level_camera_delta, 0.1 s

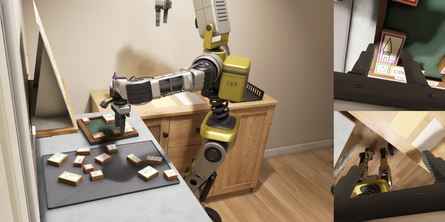R -6 305 1789, 0 100 0, 31 0 95, 110. L -163 703 1305, 0 100 0, -48 0 88, 49. Base. Camera 756, 3 42 91, 100 -7 0

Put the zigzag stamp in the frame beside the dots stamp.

R500500500 L494487477500500500494 B500500500
